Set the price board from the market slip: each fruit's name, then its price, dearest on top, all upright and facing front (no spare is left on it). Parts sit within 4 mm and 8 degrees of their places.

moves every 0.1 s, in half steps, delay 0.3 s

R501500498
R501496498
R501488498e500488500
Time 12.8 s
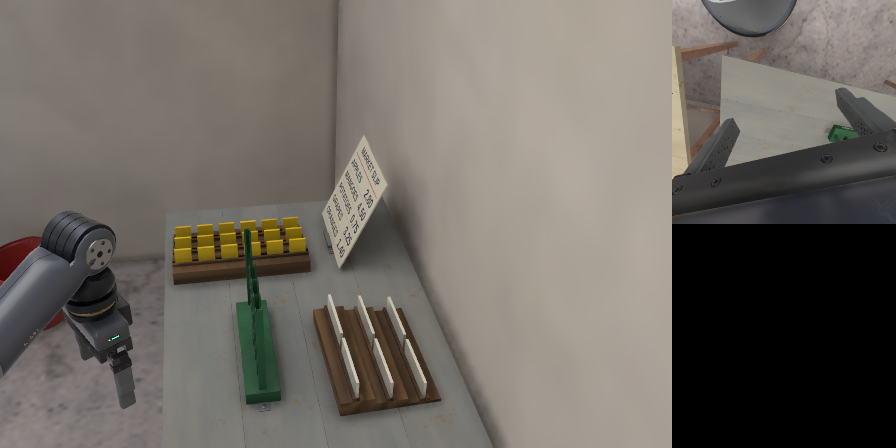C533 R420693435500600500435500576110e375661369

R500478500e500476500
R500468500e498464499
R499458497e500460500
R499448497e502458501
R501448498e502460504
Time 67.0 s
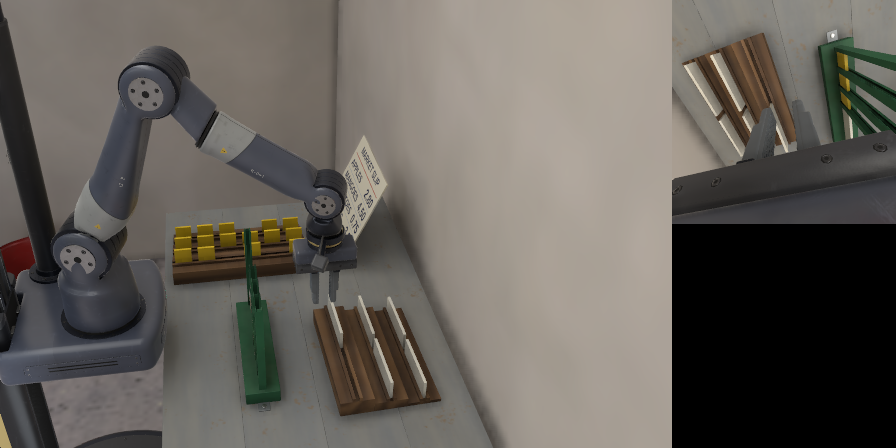C533 R501730521500600500402499481022e434625528

R595578513
R593578512
R592578511
R584572511499498497500
R560550508
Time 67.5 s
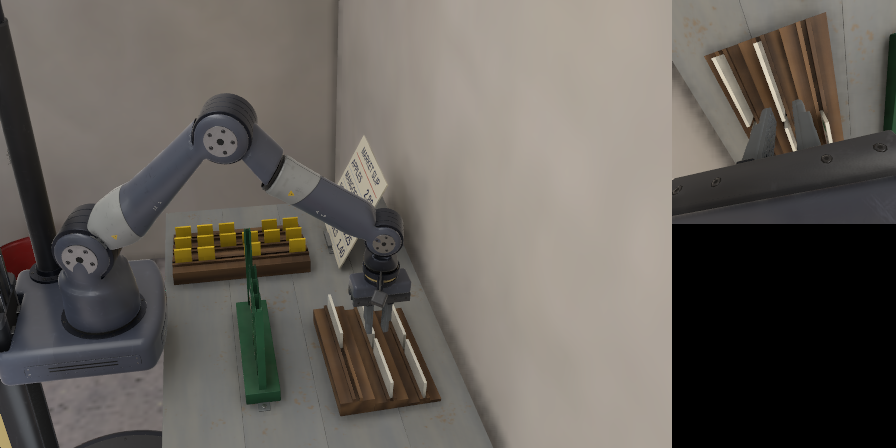C533 R529753525499600500402499480022e459648529

R533526504
R514510499
R503504499501500498500
hold
hold
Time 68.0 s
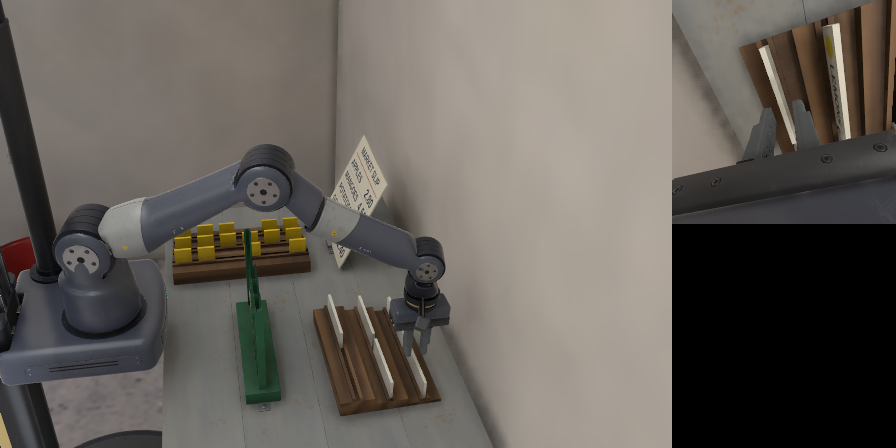C533 R543765527500600500402500479022e469666530

hold
hold
R498496499
R496496500
hold
R498498499
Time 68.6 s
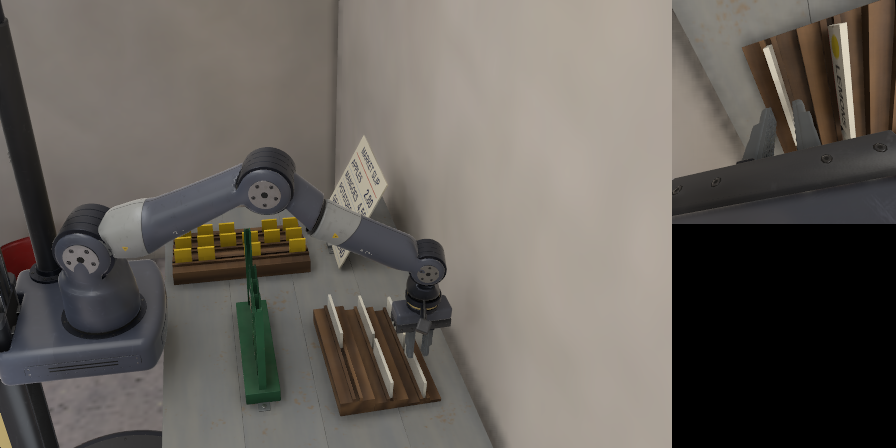C533 R543765527501600500402501479022e469666529

hold
hold
R498514499
R500530500
R500538500
R497536501
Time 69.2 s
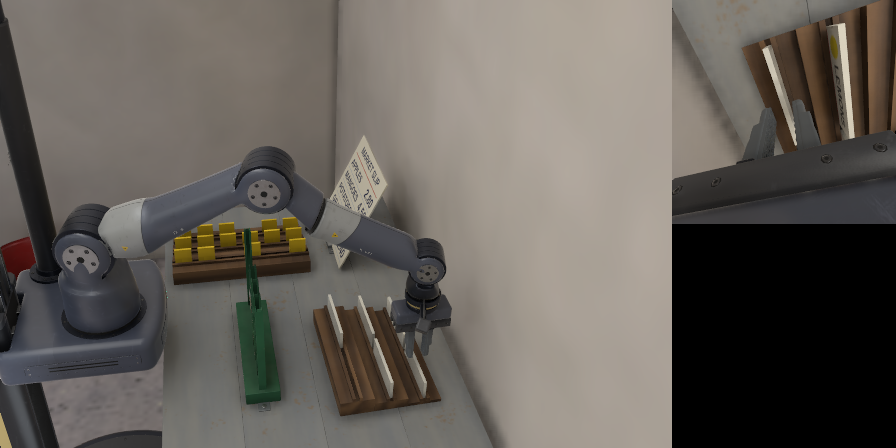C533 R543766527501600500402501479022e469666529

R497528501
R498516499
R498506499
hold
R498500499500500500478
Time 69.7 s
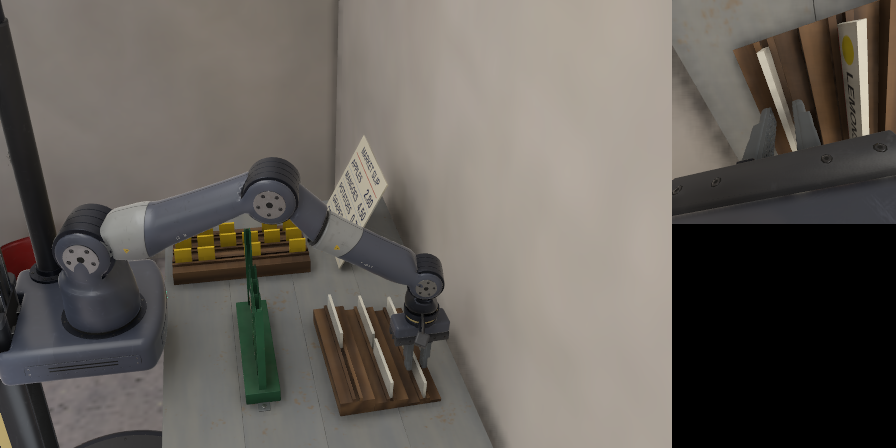C533 R543775527500600500402500479022e471672529

hold
hold
hold
hold
hold
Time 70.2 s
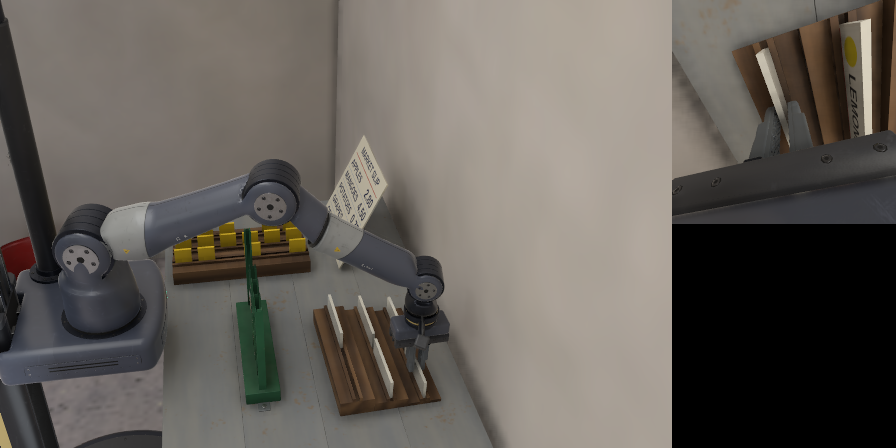C533 R543775527500600500402500479005e471672529

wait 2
R497486501
R497470501
R497442501500502500500
R492416502500510500500
R469398512500532500500
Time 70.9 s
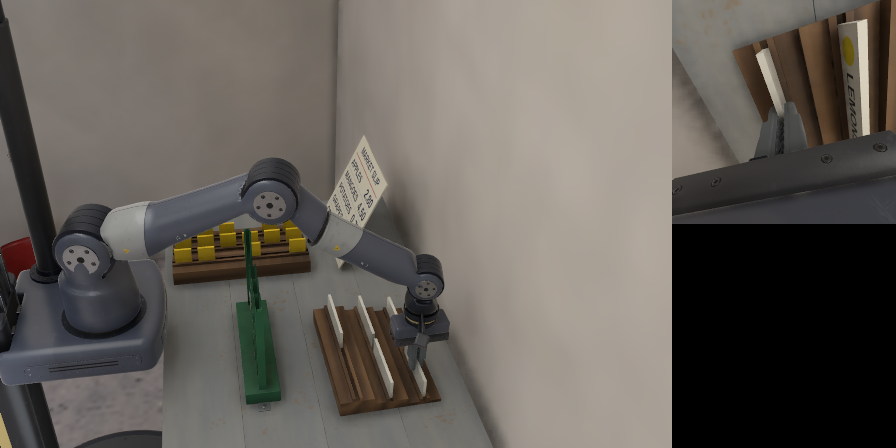C533 R543771527500600500402500479005e471670529

R445396521500554500500
R428398526500572500500
R419402530502582501500
R412400533502590501500
R410402532501590503500
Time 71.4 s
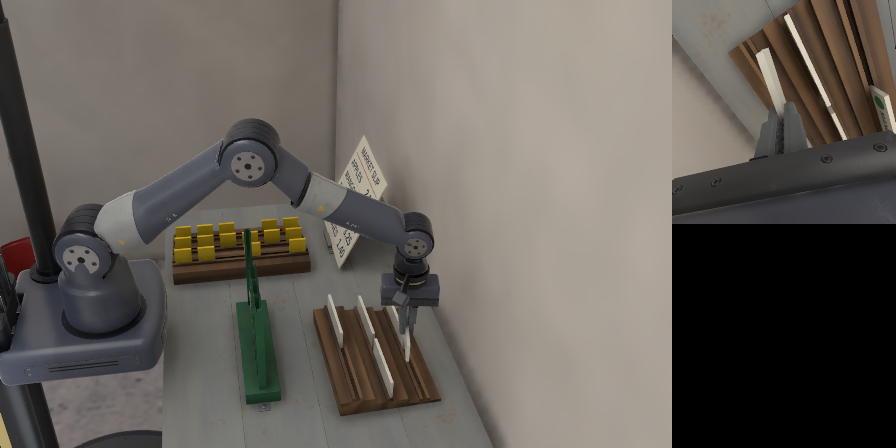C533 R531745532501600500403501524005e459648532

R412402533501590503500
R412404533502592501500
R408418533502594501500
R407438535501596503500
R407466535501596503500
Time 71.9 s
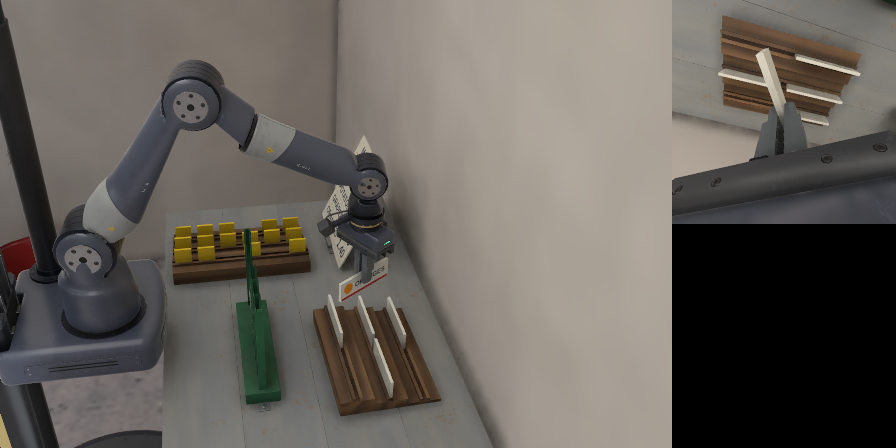C533 R510721540501600500446501584005e434625535

R407486535500598500500
R406496536500600500500
R406498536502600501500
R407500535502598501500
R407500535502598501500
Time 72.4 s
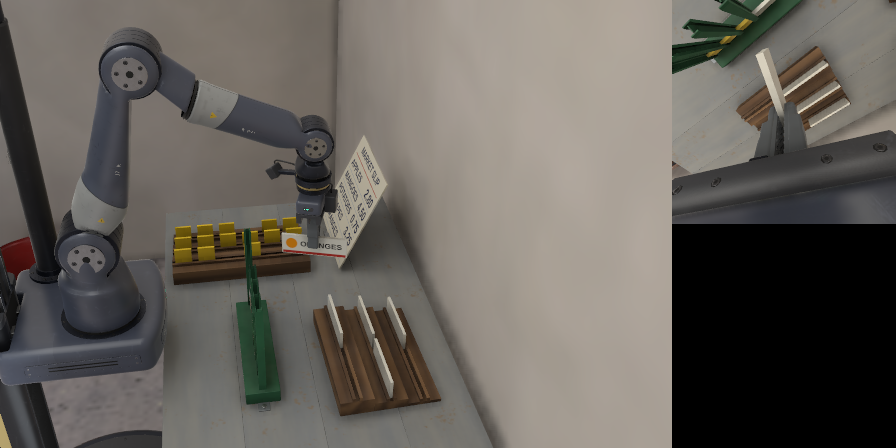C533 R484713550501600499534500594005e411614536

R409500534502594501500
R420498529502584501500
R444498520502562501500
R468500511501536503500
R488500504499516502500
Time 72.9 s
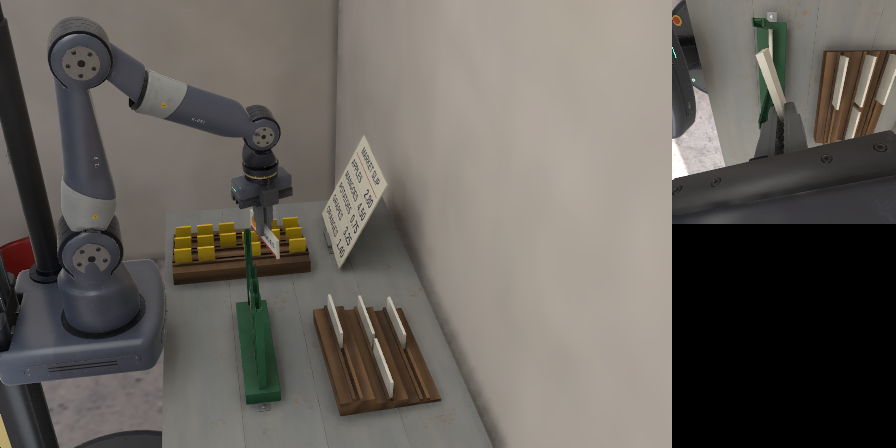C533 R460713559501600500594499534005e392611534

R497500501
hold
hold
hold
hold
hold
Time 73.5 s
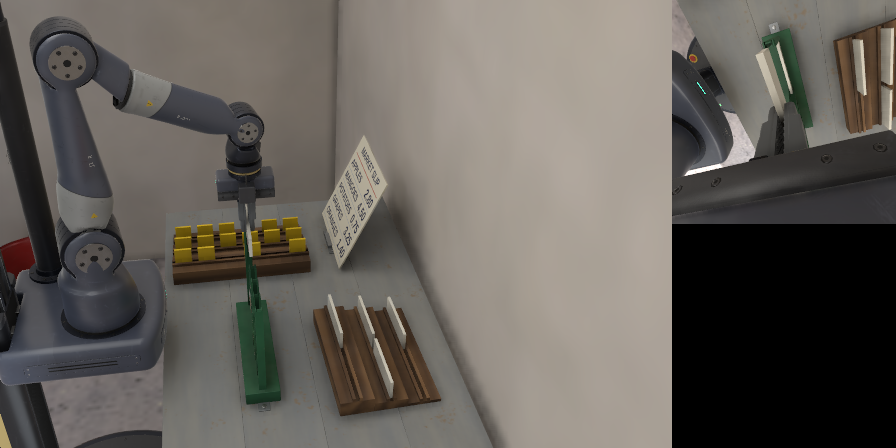C533 R456713561500600500598500518005e389611533

R501500498
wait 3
R500510500
R500520500
R500524500
R500526500
R498532499
R499540497
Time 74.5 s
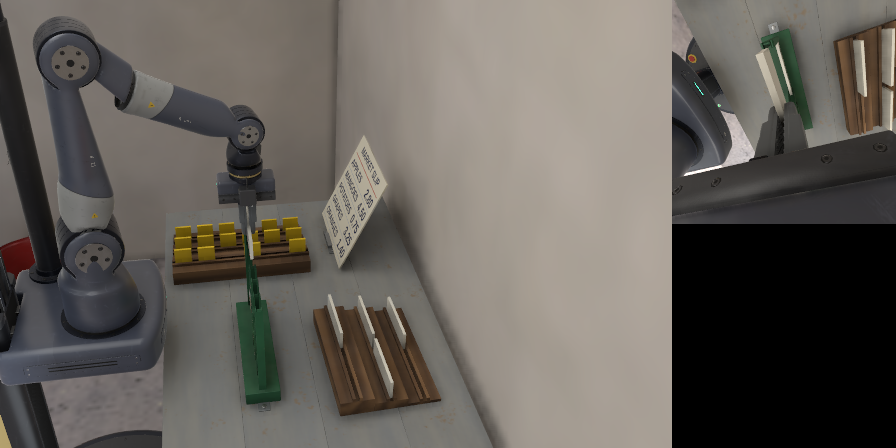C533 R456717561500600500598500518005e392611534

R501554498
R501570498
R500580500
R498580499
R499554497
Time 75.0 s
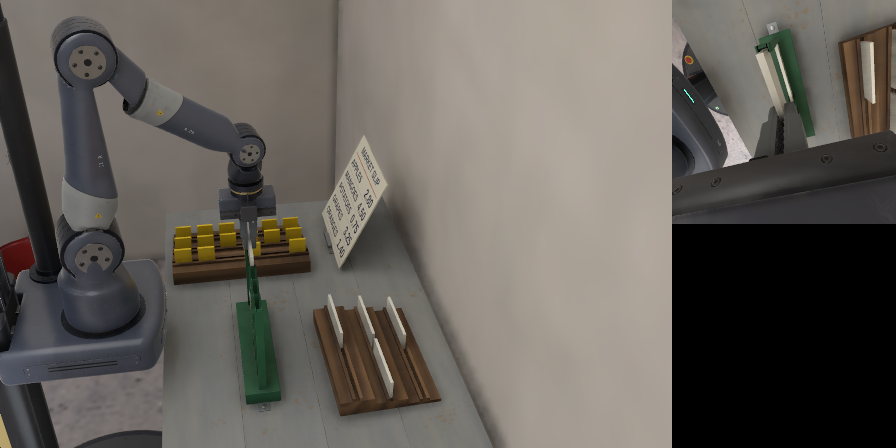C533 R456730561500600500598500518005e401612538

R499526497501500498517
R498508499
hold
hold
hold
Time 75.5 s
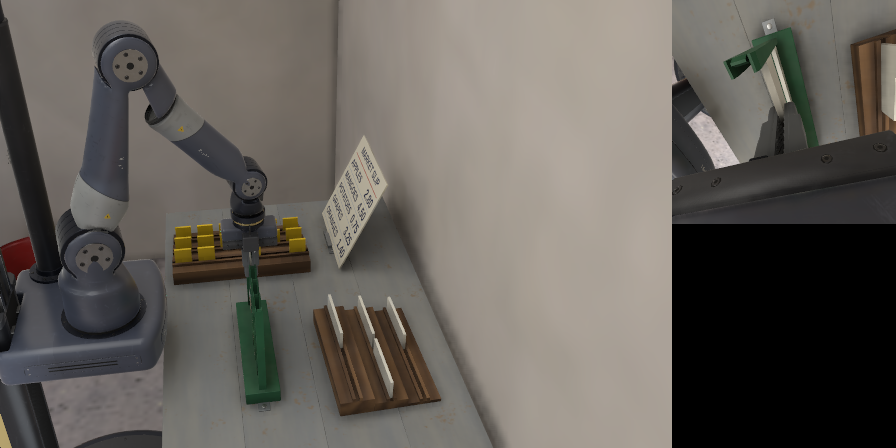C533 R456743561501600500598499518012e411615542

hold
hold
hold
R499500497
hold
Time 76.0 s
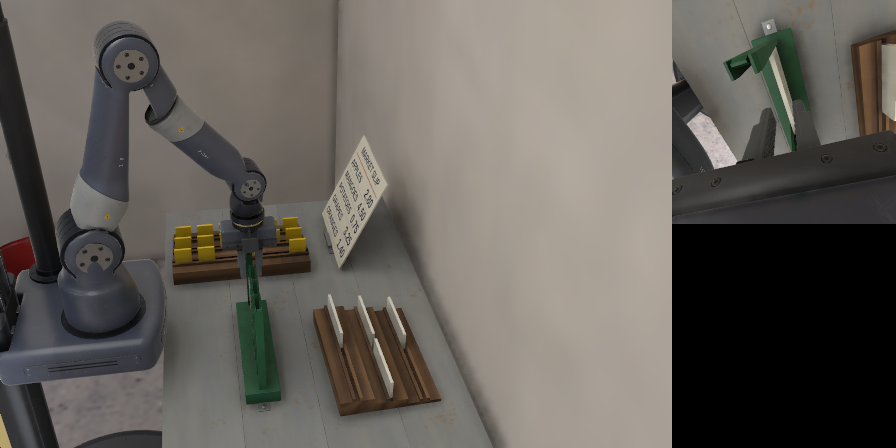C533 R456743561501600500598499518022e411615542

R498498499
R500488500
R500470500
R501440498
R498416499
R497406505
R491414518501498503500
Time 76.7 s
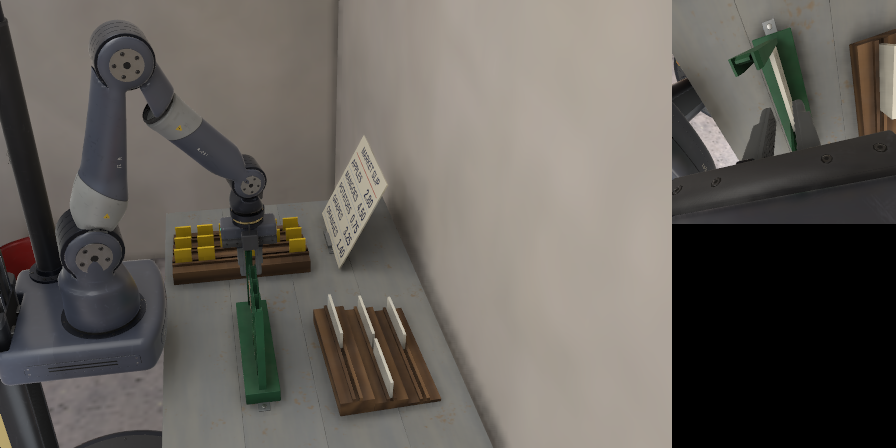C533 R456738561501600500598499518022e405613540

R479442546501490503500
R467474574500478500500
R456490595500462500500
R451498604500448500500
R451506604500444500500
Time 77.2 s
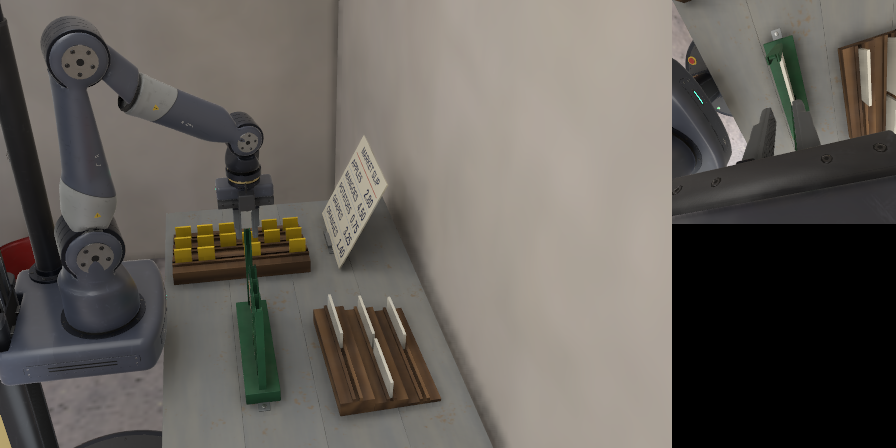C533 R453718568500600500597500523022e392611536

R452516606502440501500
R453540605502440501500
R455564601502444501500
R455578597502446501500
R456584595502446501500
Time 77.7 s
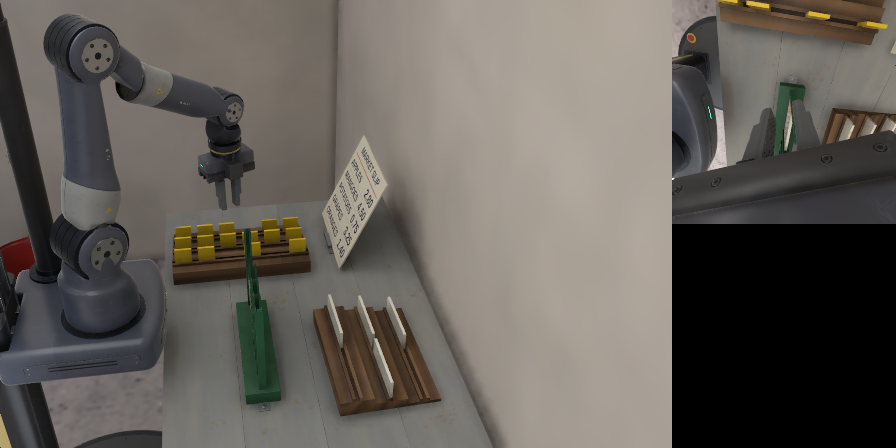C533 R439721599501600500571500571022e397612546

R456588595502446501500
R458588592502448501500
R457588591502448501500
R457586591502446501500
R458586592503446499500
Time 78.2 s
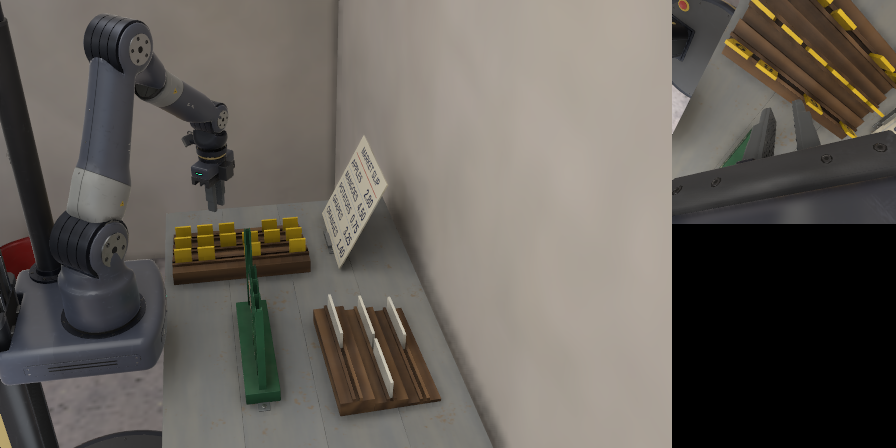C533 R428741623500600499533500594022e403623573

R463578585503452499500
R473556556502468501500
R483534532502480501500
R494514513
hold
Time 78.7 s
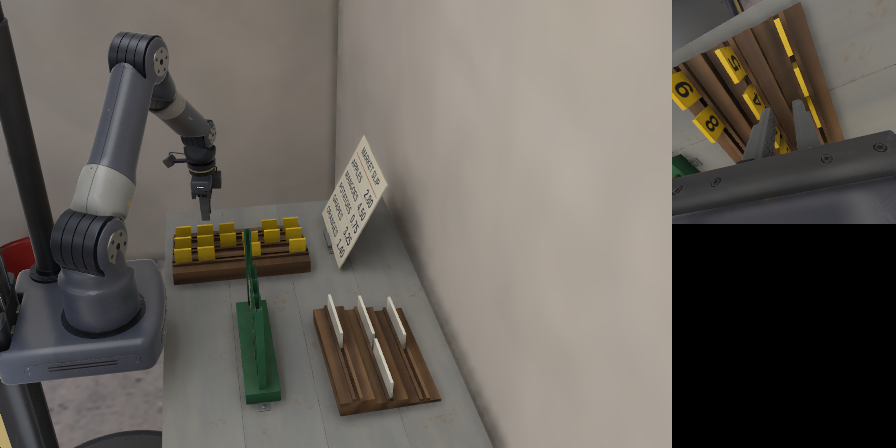C533 R417762647501600500488500599022e402640596

hold
hold
R499514497
R499530497
R499540497
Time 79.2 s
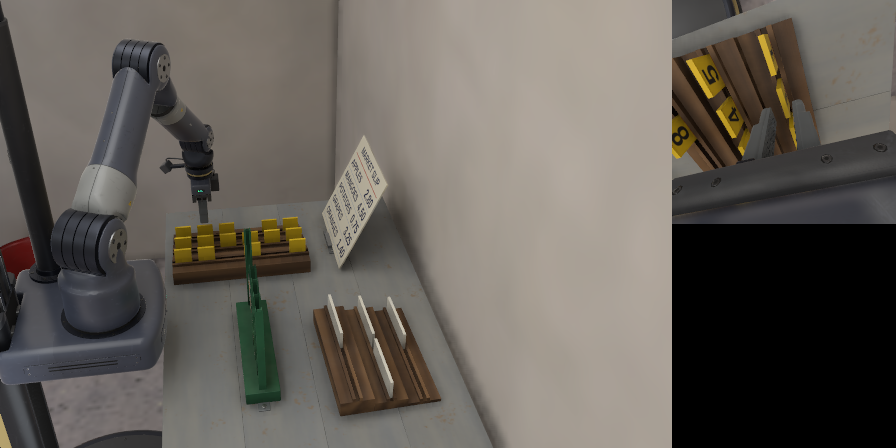C533 R416765650500600500482500598022e402641598

R501538498
R501528498
R501516498
R498506499
hold
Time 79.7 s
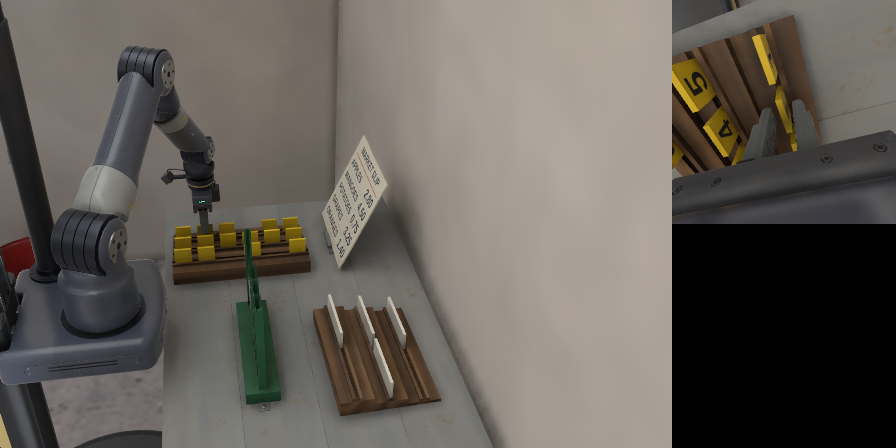C533 R416775649500600500482500598022e403647602

hold
R501498498500500500478
hold
hold
hold
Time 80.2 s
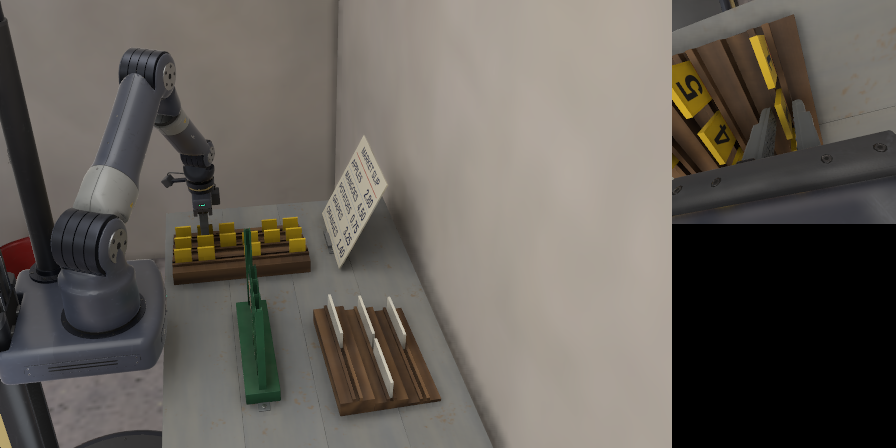C533 R416776650500600500482500598020e403648603

hold
hold
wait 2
R499488497
R499472497
R500442496500498500500
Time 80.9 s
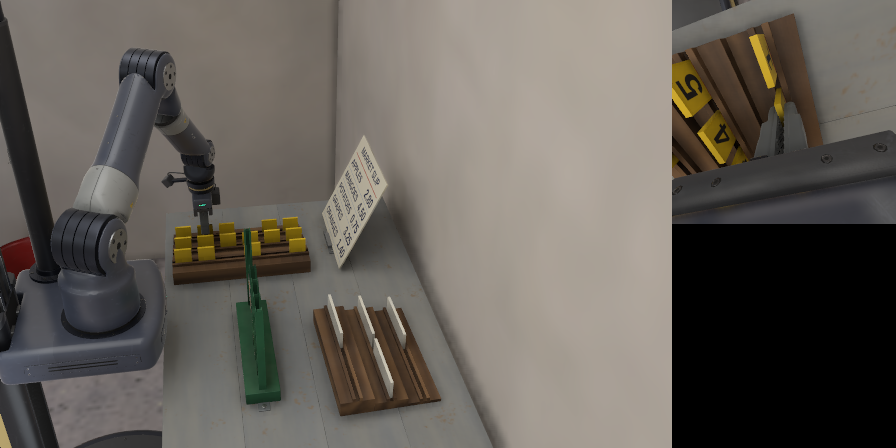C533 R416775650500600500482500598005e403648603

R505414489500496500500
R515400464500486500500
R524400437500476500500
R531402418498468499500
R535404411498464499500
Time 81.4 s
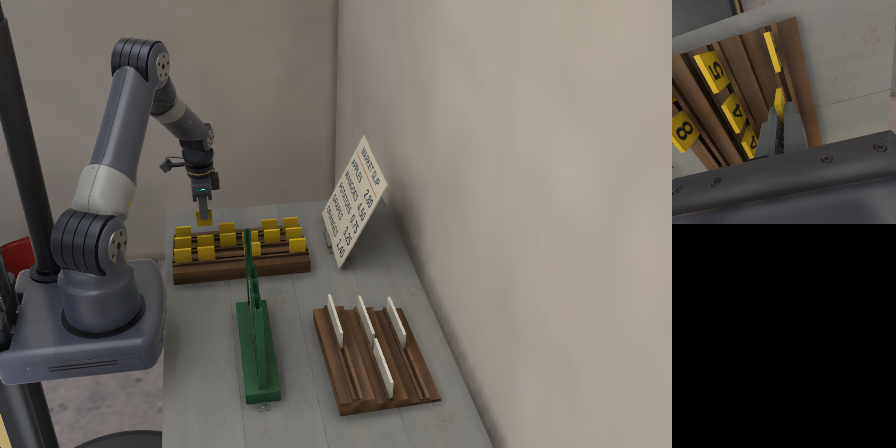C533 R418756644500600501475499597005e402636592

R537408408498462499500
R537412408498462499500
R536410405497462501500
R536410405497462501500
R539420404500462500500
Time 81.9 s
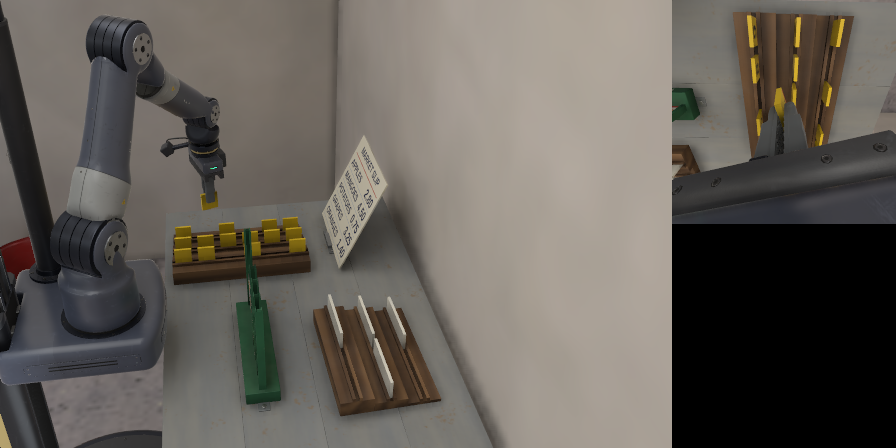C533 R428730620501600501444500583005e400618565

R542430397500460500500
R543454390498458499500
R543480390498456499500
R546496390498454499500
R547500388498454499500
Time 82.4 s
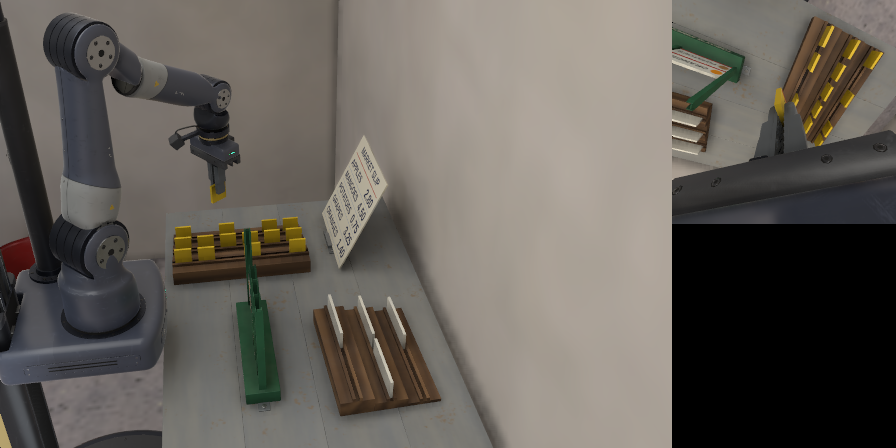C533 R437713596500600502420499560005e391611539

R545500387497454498500
R545500387497454498500
R547500388498456499500
R546500390497456501500
R545500391497456501500
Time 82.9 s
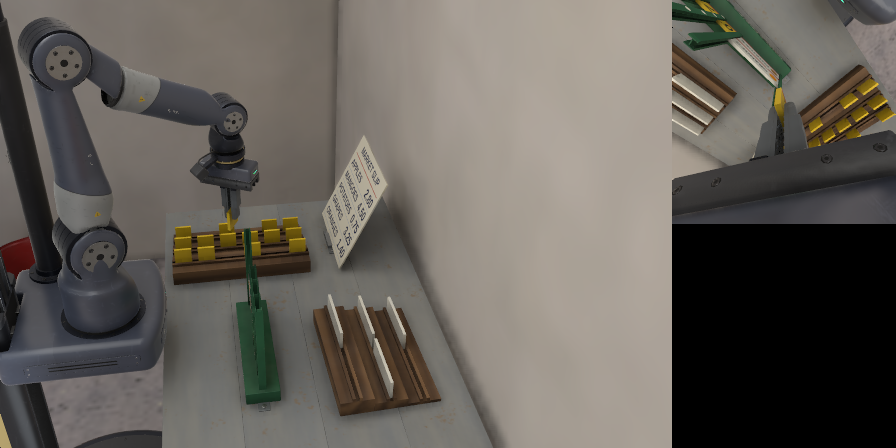C533 R450713563501600501402500517005e385610531

R540500403498460499500
R529500429498472499500
R518500459498484499500
R509502482
hold
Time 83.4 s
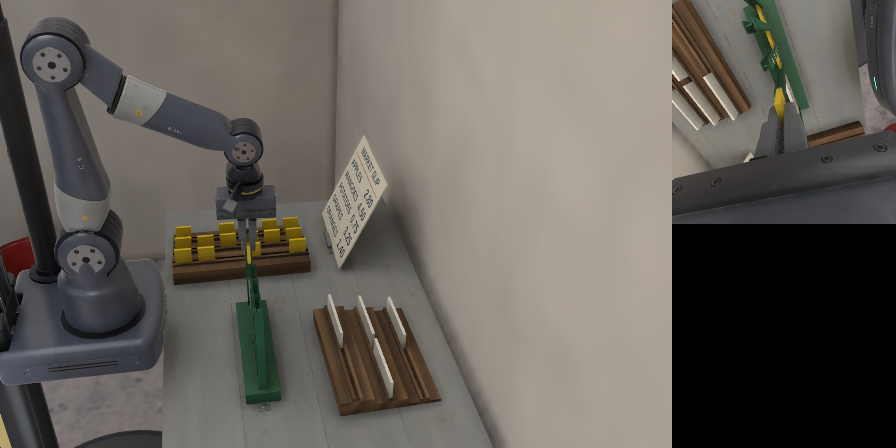C533 R459713541500600501401500486005e387611532

R501500498
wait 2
R500510500
R500520500
R500526500
R500526500
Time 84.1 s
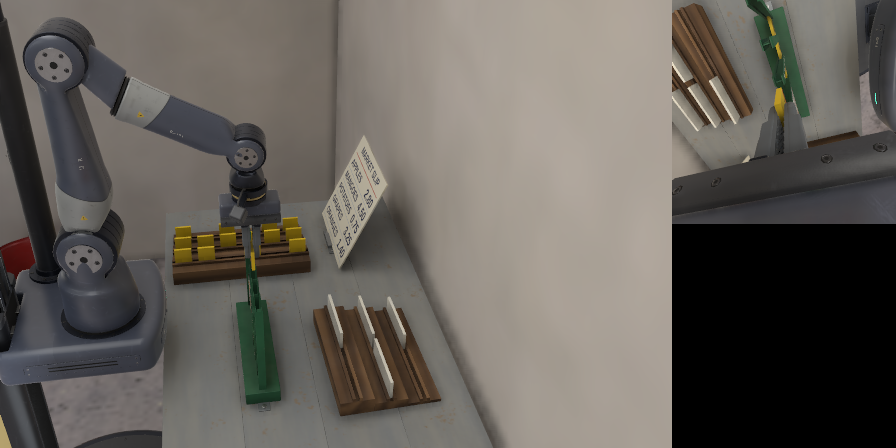C533 R460714538500600500402500483005e389611532

R500532500
R498540499
R498554499
R501568498
R501582498
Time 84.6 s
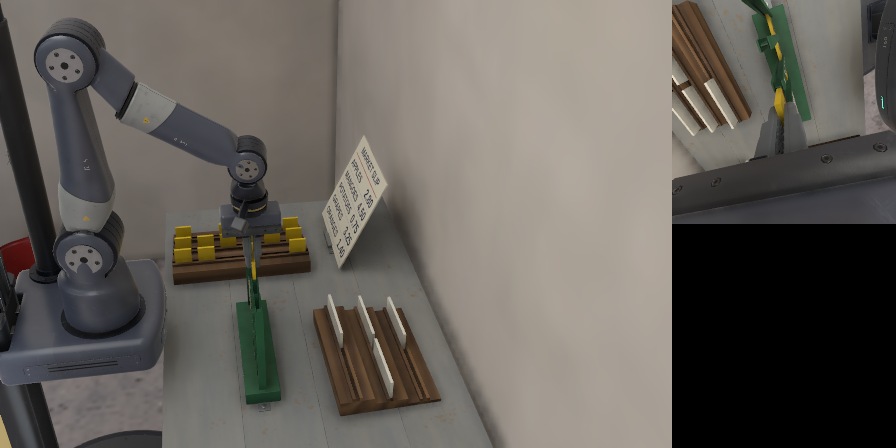C533 R460721539500600500402500483005e395611532

R498580499
R498554499
R498526499500500500517
R500508500
R500502500
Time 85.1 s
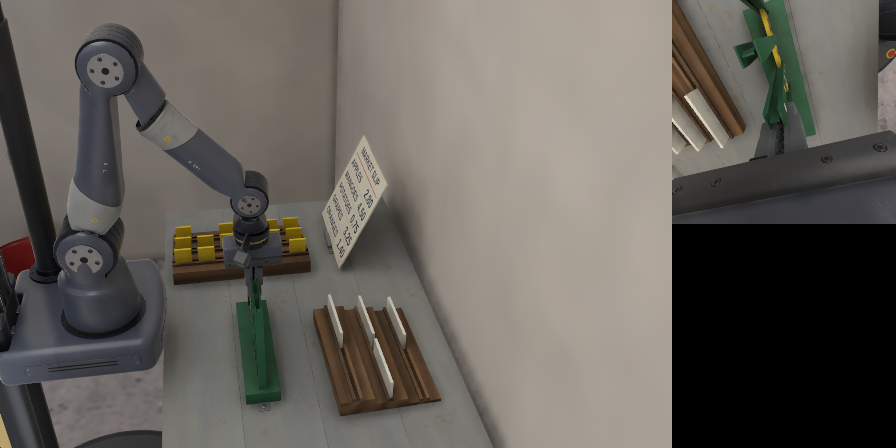C533 R460742538500600500402500483005e411614534

hold
hold
hold
R498488499
R498472499
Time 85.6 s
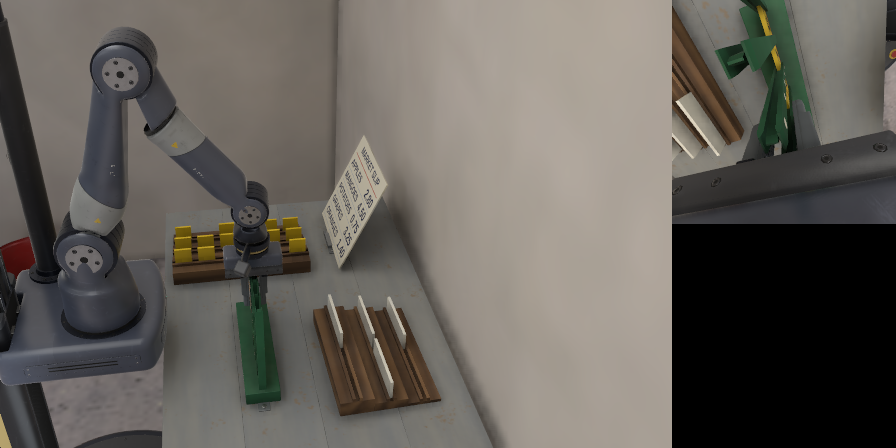C533 R460743539500600500402500483022e413615534

R501440498
R500414500
R497404505500502500500
R494414517500508500500
R486440550500524500500
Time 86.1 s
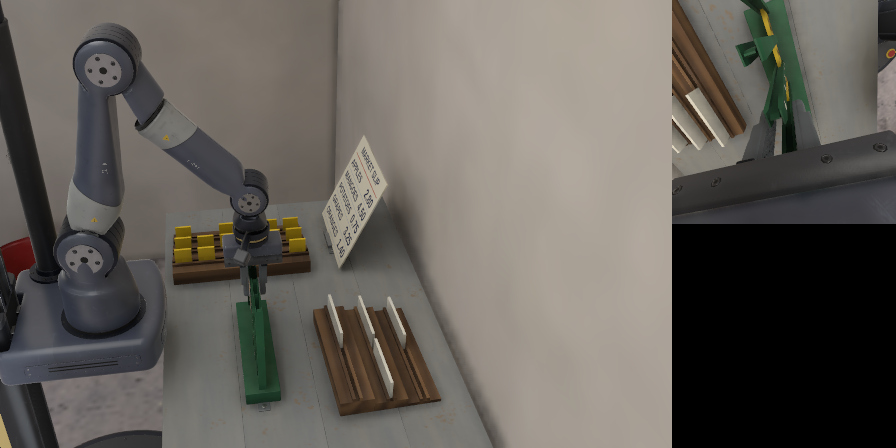C533 R460728539500600500401500483022e401612533

R476470582500538500500
R472492600500546500500
R469500612502552501500
R468502614502554501500
R466504615502556501500
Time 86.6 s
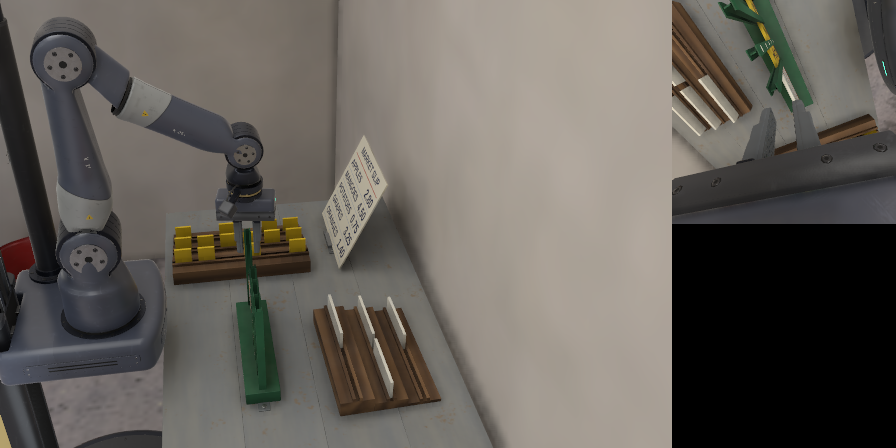C533 R456717555501600500400501508022e390611533

R467520613502554501500
R468540614502554501500
R470562608503552499500
R470580603503550499500
R471586602502548501500
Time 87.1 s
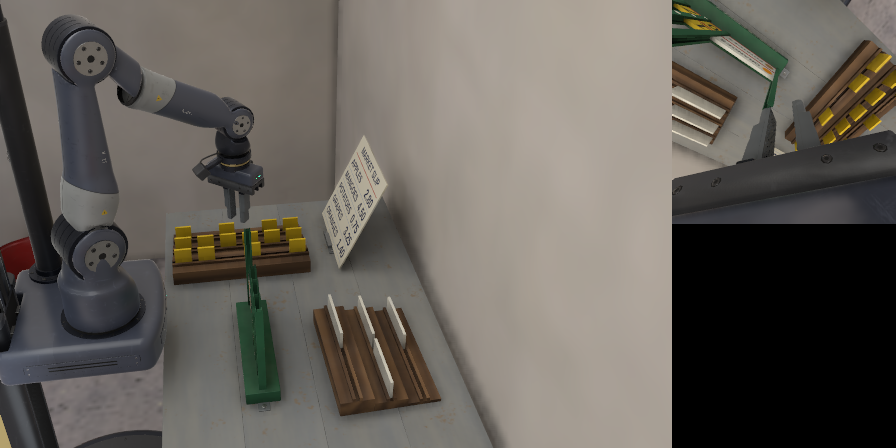C533 R446723589501600500420501560022e396612541

R471588602502548501500
R472588600503548499500
R470590599503548499500
R470590599502548501500
R473580591502544501500
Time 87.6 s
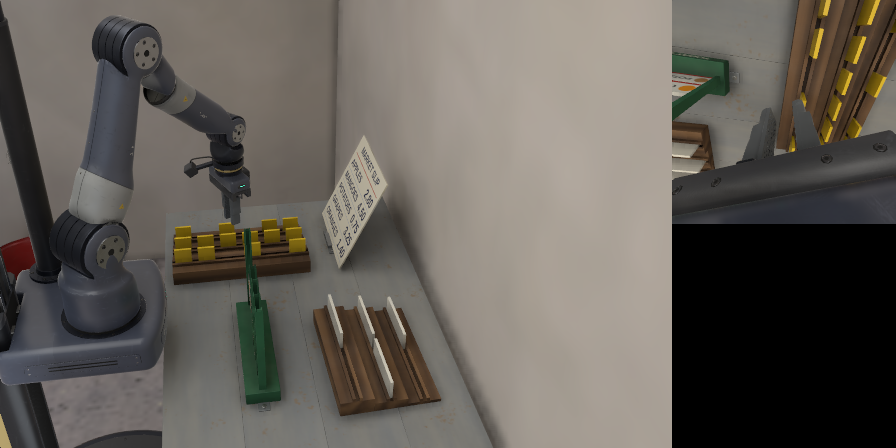C533 R439743613501600500450501586022e408621567

R480560567503532499500
R488538539503520499500
R493518515
R498506503
hold
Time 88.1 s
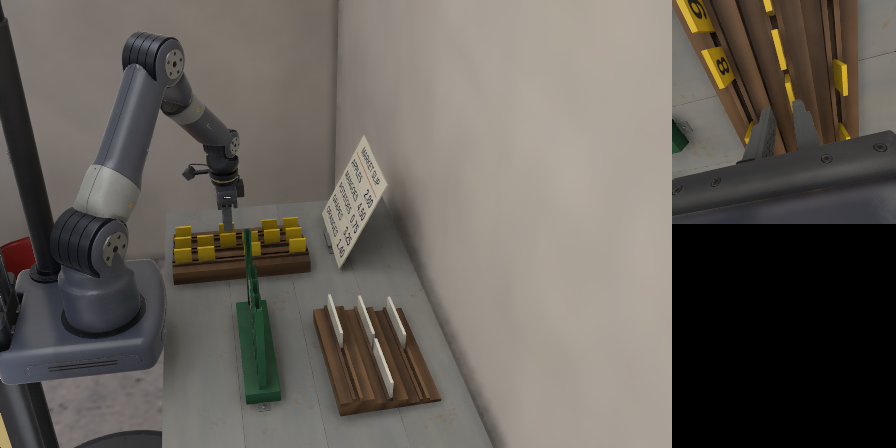C533 R434761634501600500481500598022e411635588

hold
R498514499
R498530499
R499538497
R499538497
R499528497
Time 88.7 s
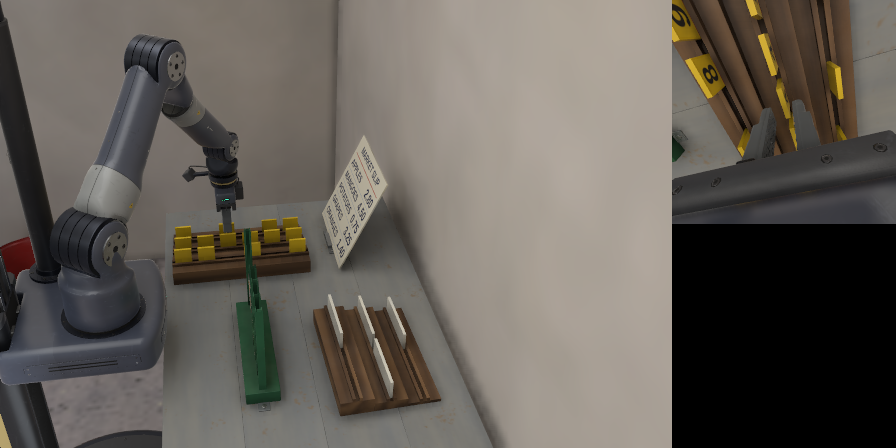C533 R433765635500600500482500598022e412638591

R500516500
R501506498
hold
hold
R498498499500500500478
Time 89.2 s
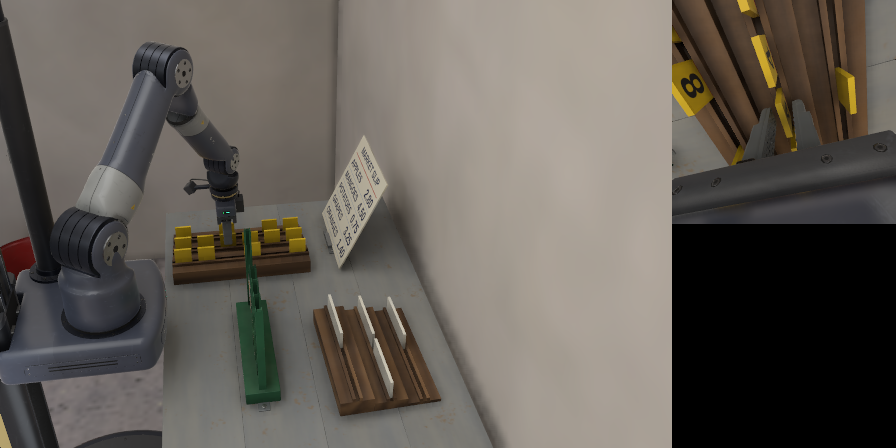C533 R433772635500600500482500598022e414642594

hold
hold
hold
hold
hold
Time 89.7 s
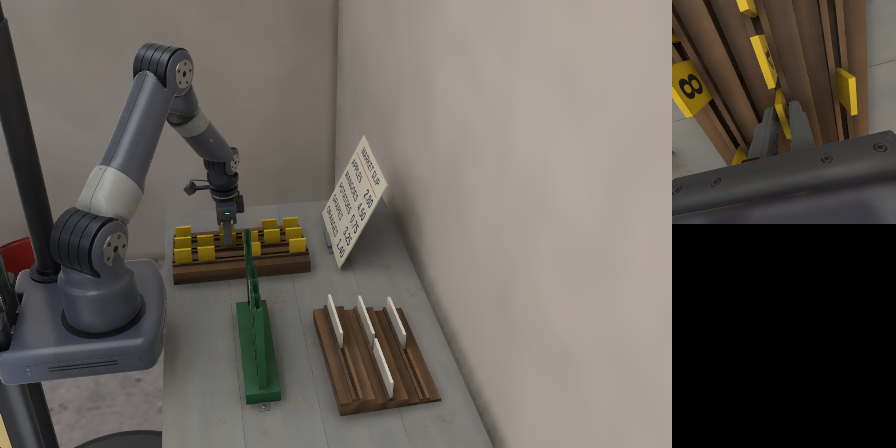C533 R433772635500600500482500598006e414642594

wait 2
R501490498
R501476498
R500448496
R501422491500498500500
R507406469500488500500
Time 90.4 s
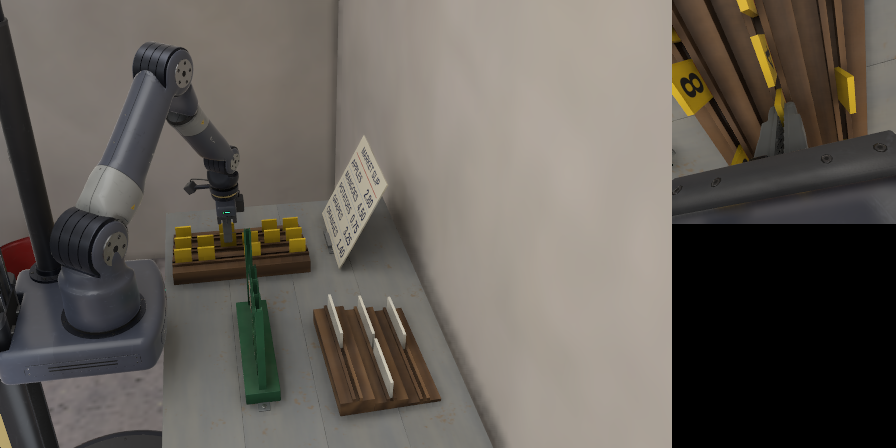C533 R433770635500600500482500598005e413640593

R514402446500478500500
R519406425500470500500
R522410413498464499500
R524414410498462499500
R525412408497462501500
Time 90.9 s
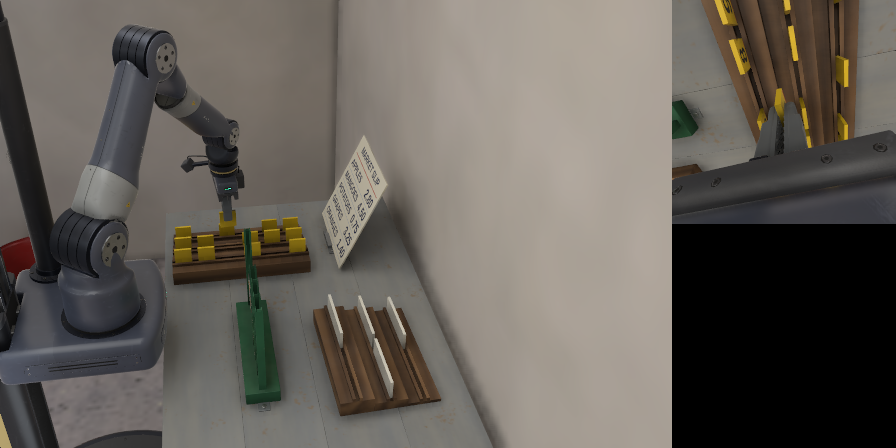C533 R436746624501600501467499595005e408625574

R524414407497462501500
R525416405500462500500
R527422402500460500500
R529432398498458499500
R529458394498456499500
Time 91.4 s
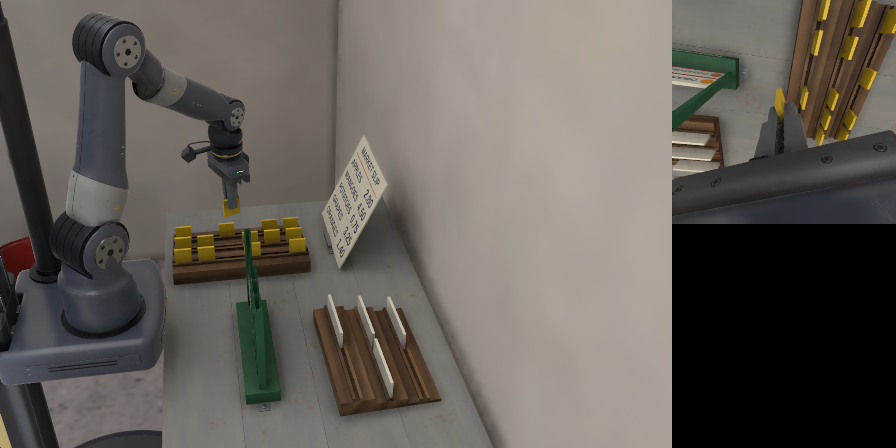C533 R442723600501600501437499577005e399613548

R530482392498454499500
R531494390497454501500
R530498389497454501500
R531500390498454499500
R531500390498454499500
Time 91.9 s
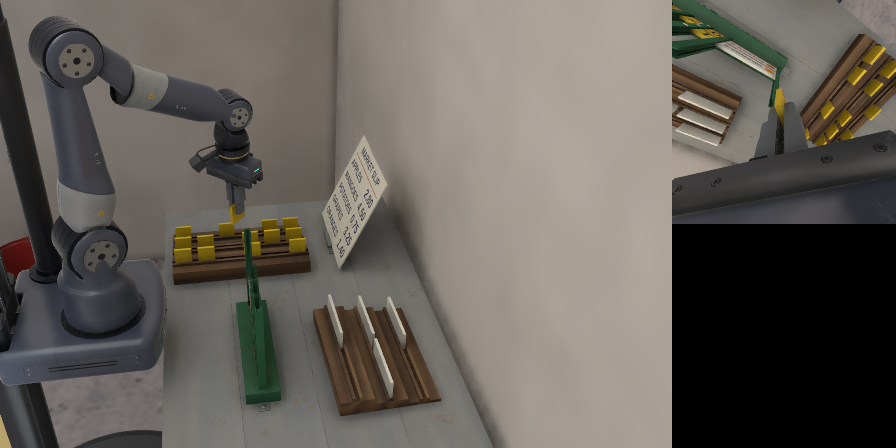C533 R451713569500600501409499542005e388611533

R531500390498454499500
R530502392497456498500
R530502397497458498500
R527500404498460499500
R520500433498472499500
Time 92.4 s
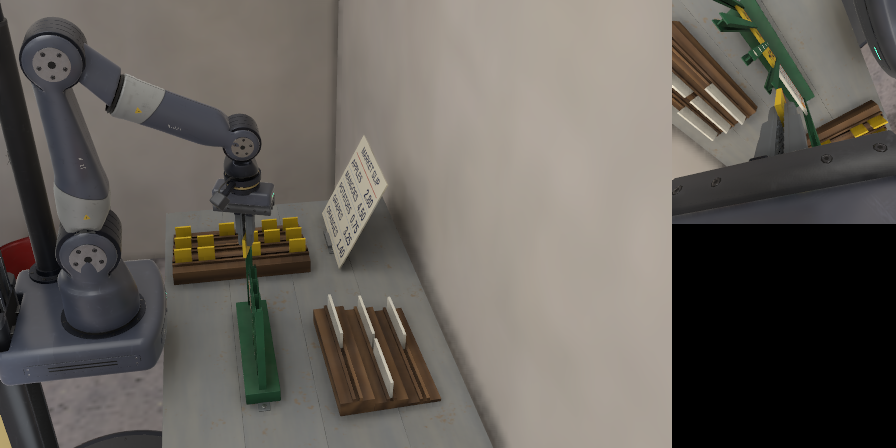C533 R458713543500600501400500505005e386611532

R513500463498484499500
R508500484
hold
R501500498
hold
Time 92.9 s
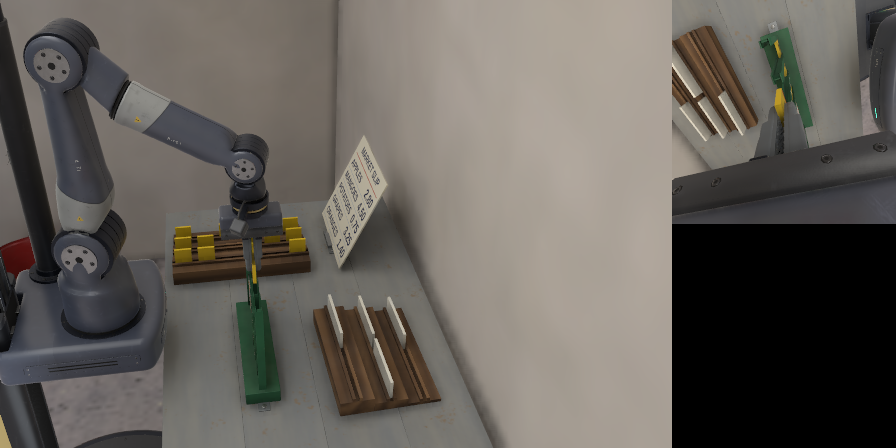C533 R462713527501600500402501482005e390611531

R501502498
R500510500
R498520499
R498524499
R501526498
R500532500
R500540500
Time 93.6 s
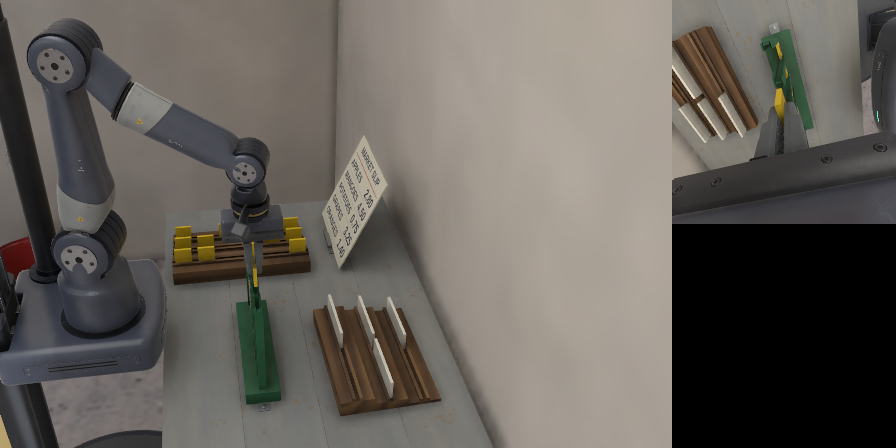C533 R462716527501600500402501483005e392611531

R500554500
R498572499
R499580497
R499580497
R500554500
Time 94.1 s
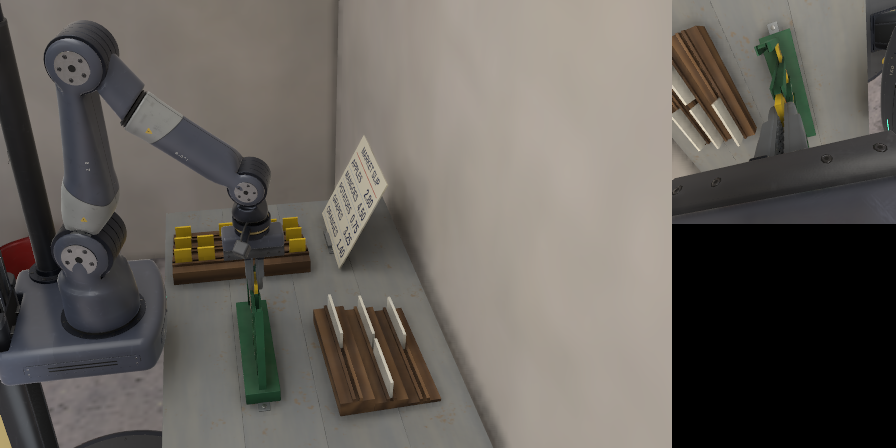C533 R462730527501600500402501483005e402612531

R500528500500500500517
hold
hold
R498498499
hold
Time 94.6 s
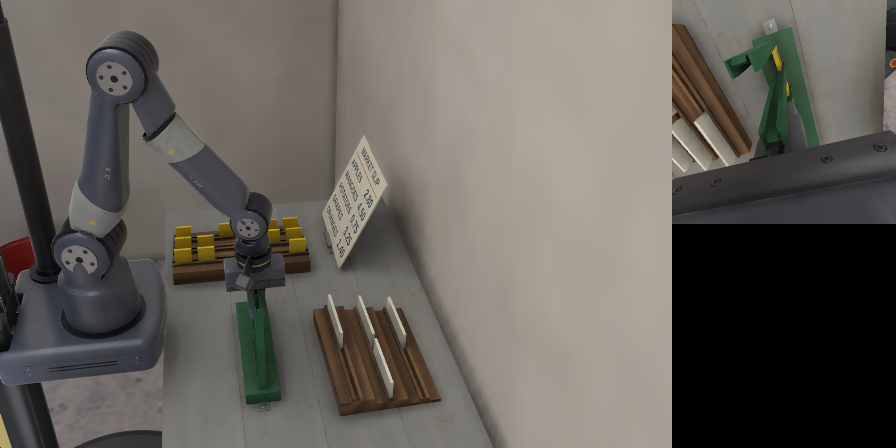C533 R462743527501600500402501483017e414615530

hold
hold
hold
R500490500
R500476500
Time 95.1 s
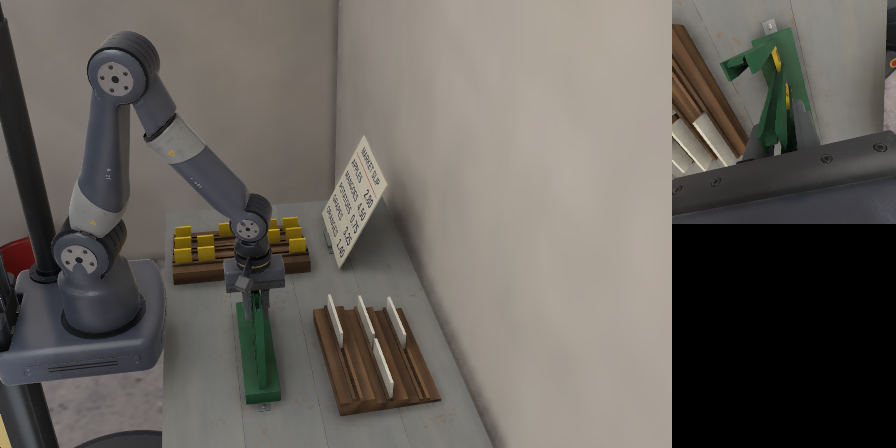C533 R462743527501600500402501483022e413615530

R500448500
R498422499
R499408502
R495412511500504500500
R491436539499514502500
